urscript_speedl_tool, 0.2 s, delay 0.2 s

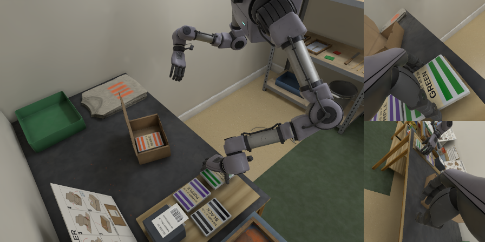R -71 806 1160, -31 94 -16, 22 -10 -97, 26, tips 15 26 124, 22 67 125, 5 67 125, -13 67 122, -32 68 109. L 107 940 615, 0 100 0, 58 0 -81, 96, tips 15 9 124, 26 -104 125, 5 -102 125, -16 -102 121, -38 -96 106. Base. Camera 978, -4 70 71, 100 6 0

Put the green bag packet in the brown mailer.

speedl(in_tool([0.000, 0.000, 0.000, 0.00, 0.00, 0.00]), a=5) # right
rq_move(185) # right
set_thumb([0.000, 0.000, 0.000]) # right
set_index([0.000, 0.000, 0.000]) # right
set_middle([0.000, 0.000, 0.000]) # right
set_ring([0.000, 0.000, 0.000]) # right
set_little([0.000, 0.000, 0.000]) # right
speedl(in_tool([-0.115, -0.171, -0.069, 0.00, 0.01, 0.28]), a=5) # left
rq_move(35) # left
set_thumb([0.000, 0.000, 0.000]) # left
set_index([0.000, 0.000, 0.000]) # left
set_middle([0.000, 0.000, 0.000]) # left
set_ring([0.000, 0.000, 0.000]) # left
set_little([0.000, 0.000, 0.000]) # left
set_base([0.000, 0.000, 0.00])
